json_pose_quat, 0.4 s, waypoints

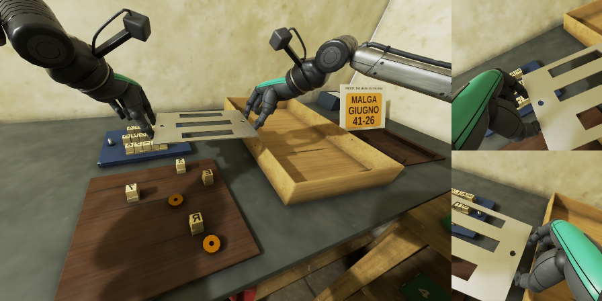R 652 -190 130, -2 37 -93, 100 5 0, 28, tips 15 18 124, 15 76 125, 6 44 74, -10 40 66, -21 39 60. L 641 52 129, 1 -36 -93, -100 -4 1, 27, tips 15 -17 124, 15 -76 125, 7 -43 74, -10 -40 66, -21 -39 60. Base. Head -13 14. Camera 261 -21 327, 79 -22 -58, -21 -97 9
{"right": {"position": [0.652, -0.190, 0.130], "rotation": [0.137, -0.677, -0.712, -0.131], "gripper": 0.028, "thumb": [0.015, 0.018, 0.124], "index": [0.015, 0.076, 0.125], "middle": [0.006, 0.044, 0.074], "ring": [-0.010, 0.040, 0.066], "little": [-0.021, 0.039, 0.060]}, "left": {"position": [0.641, 0.052, 0.129], "rotation": [0.130, 0.709, -0.681, 0.131], "gripper": 0.027, "thumb": [0.015, -0.017, 0.124], "index": [0.015, -0.076, 0.125], "middle": [0.007, -0.043, 0.074], "ring": [-0.010, -0.040, 0.066], "little": [-0.021, -0.039, 0.060]}, "base": [0.000, 0.000, 0.000], "head": [-0.230, 0.245]}

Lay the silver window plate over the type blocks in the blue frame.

{"right": {"position": [0.700, -0.120, 0.130], "rotation": [0.139, -0.660, -0.727, -0.131], "gripper": 0.027, "thumb": [0.022, 0.018, 0.124], "index": [0.016, 0.075, 0.125], "ring": [-0.011, 0.040, 0.066], "little": [-0.021, 0.039, 0.059]}, "left": {"position": [0.676, 0.115, 0.128], "rotation": [0.128, 0.723, -0.665, 0.137], "gripper": 0.026, "thumb": [0.021, -0.018, 0.125], "index": [0.016, -0.075, 0.126]}}
